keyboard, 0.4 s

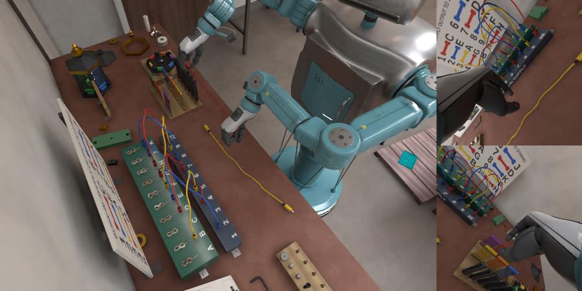R -117 665 792, -20 98 1, -85 -16 -51, 9, tips 15 30 124, 15 65 125, 6 43 74. L 42 774 534, 9 98 -18, 86 2 51, 10, tips 16 -29 124, 15 -64 125, 6 -44 74. Base. Camera 890, -1 83 56, 100 2 0

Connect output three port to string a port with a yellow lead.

R> d27 f28 s25 i10 e1 j5 L> d64 r4 s57 k9 l6
